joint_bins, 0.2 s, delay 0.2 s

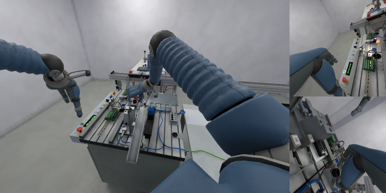R joints 114 9 -24 73 -86 50 20, 868 -464 61, 46 -16 -87, 42 91 5, 33, tips 27 34 198, 27 115 200, 11 71 113, -18 65 105. L joints 128 6 48 89 92 48 -99, 772 -16 244, 0 0 -100, -100 0 0, 154, tips 26 17 196, 37 -167 198, 7 -168 200, -22 -169 194. Torso joints 230. Camera 98 -54 632, 71 -48 -52, -56 -83 0

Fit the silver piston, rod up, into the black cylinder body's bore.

141 130 121 143 124 132 133 54 128 128 128 128 128 128 128 128 130 128 128 128 128 128 128 128 128 128 128 255 128 128 128 128 128 128 128 128 128 128 128 128 128
